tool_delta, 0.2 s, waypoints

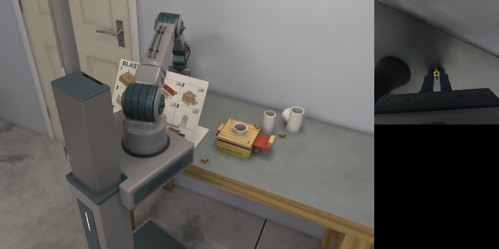R -22 922 1562, -1 100 1, 100 1 4, 12. Base. Camera 944, 1 59 80, 100 -2 0

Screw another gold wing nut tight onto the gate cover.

R465520482500500488488 B500500500
